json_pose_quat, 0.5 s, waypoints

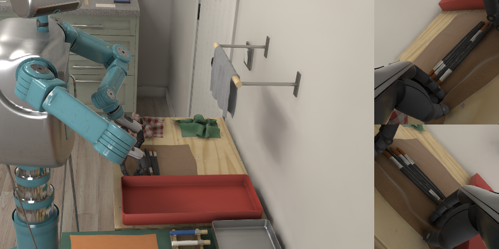R 352 -131 15, 0 0 -100, 99 10 0, 18, tips 15 30 125, 21 64 125, 4 63 125. L 358 53 16, 0 -1 -100, -100 7 0, 11, tips 15 -34 125, 21 -59 126, 4 -60 125. Base. Camera 262 -1662 1019, 15 87 -46, 99 -14 8
{"right": {"position": [0.352, -0.131, 0.015], "rotation": [0.002, -0.669, -0.743, 0.000], "gripper": 0.018, "thumb": [0.015, 0.030, 0.125], "index": [0.021, 0.064, 0.125], "middle": [0.004, 0.063, 0.125]}, "left": {"position": [0.358, 0.053, 0.016], "rotation": [0.003, 0.682, -0.731, 0.002], "gripper": 0.011, "thumb": [0.015, -0.034, 0.125], "index": [0.021, -0.059, 0.126], "middle": [0.004, -0.060, 0.125]}, "base": [0.000, 0.000, 0.000]}

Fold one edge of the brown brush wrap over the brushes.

{"right": {"position": [0.356, -0.131, 0.012], "rotation": [0.000, -0.670, -0.743, 0.000], "gripper": 0.000, "thumb": [0.015, 0.040, 0.125], "index": [0.021, 0.054, 0.125], "middle": [0.004, 0.053, 0.126]}, "left": {"position": [0.363, 0.052, 0.012], "rotation": [0.003, 0.682, -0.731, 0.000], "gripper": 0.000, "thumb": [0.015, -0.045, 0.124], "index": [0.021, -0.047, 0.124], "middle": [0.004, -0.051, 0.125]}}
